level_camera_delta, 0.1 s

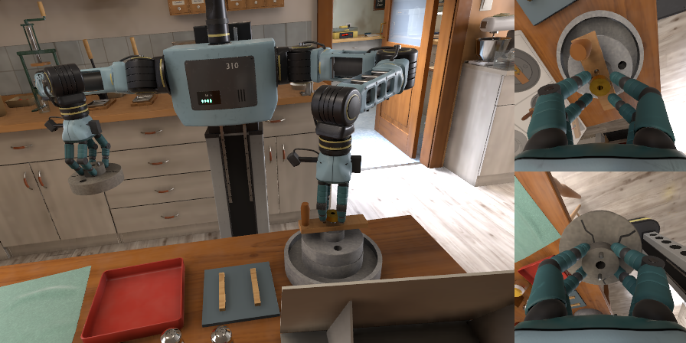R -450 325 767, 0 100 0, 18 0 98, 26, tips 19 -21 130, 19 22 131, -19 25 131, -19 -24 131. L 130 376 575, 0 100 0, 29 0 96, 24, tips 18 20 131, 19 -20 131, -19 -20 131, -19 20 131. Base. Camera 1288, -3 43 90, 100 7 0

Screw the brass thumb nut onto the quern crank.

R500497500500500500485t499523491i503460477m503459477r502543473 L499496500500432501498t500499500i500501500m500500500r500500500 B500500500
